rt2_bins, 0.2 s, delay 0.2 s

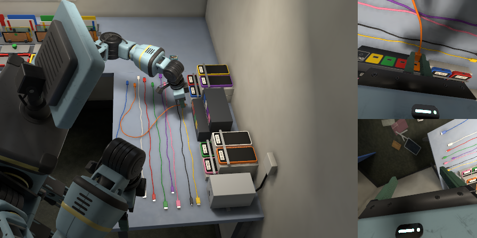R 420 -248 382, 0 0 -100, 0 100 0, 110. L 540 452 61, 25 5 -97, -18 98 0, 15. Base. Camera 523 -656 1184, 0 67 -74, 100 7 7

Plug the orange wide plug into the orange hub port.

0 128 128 128 128 128 128 0 129 128 127 128 128 128 255 128 128 128
